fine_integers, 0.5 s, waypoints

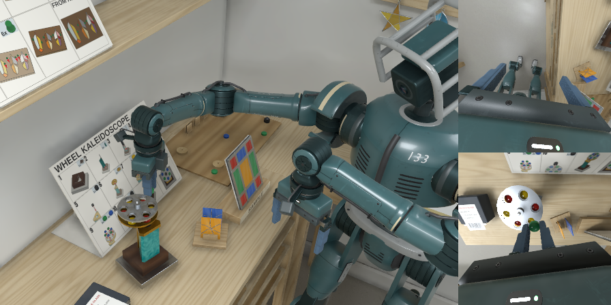R 512 -435 254, -1 -1 -100, -85 -53 1, 21. L 415 -31 339, 0 0 -100, 0 -100 0, 110. Base. Camera 1119 415 1145, -58 -55 -60, -72 69 6
51224,-43527,25395,27362,-15263,-68,2073,41549,-3096,33855,-31412,6,-12,11000,0,0,0

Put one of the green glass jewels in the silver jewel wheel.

52107,-43079,24591,27393,-15256,16,1510,41513,-3135,33889,-31416,6,-6,11000,-3,-3,-1
